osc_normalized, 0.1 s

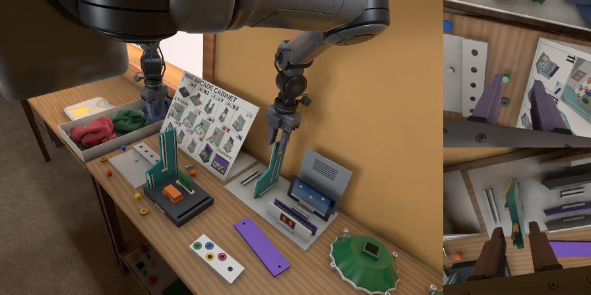R 532 -165 212, 0 0 -100, -1 -100 0, 32. L 403 333 141, 0 -1 -100, 100 0 0, 38. Base. Camera -122 -534 728, 58 55 -60, 71 -70 6

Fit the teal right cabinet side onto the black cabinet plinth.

[-0.002, 0.001, -0.008, 0.000, 0.000, 0.000, 0.31, 0.000, 0.000, 0.000, 0.000, 0.000, 0.000, 0.19, 0.000, 0.000, 0.000]
